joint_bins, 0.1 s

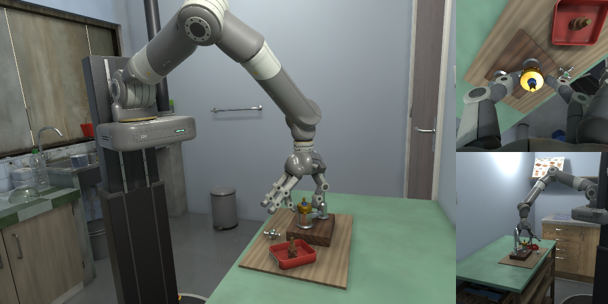R joints -2 66 49 103 -83 55 -172, 467 339 120, -1 0 -100, -43 -90 1, 49, tips 0 -37 176, 30 123 158, 0 35 178, -30 123 159. Torso joints 892. Base. Camera 980 -363 473, -77 61 -20, 63 77 -8

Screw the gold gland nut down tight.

128 128 128 128 128 128 128 83 128 128 128 128 128 128 128 128 128 128 129 127 128 128 128 128
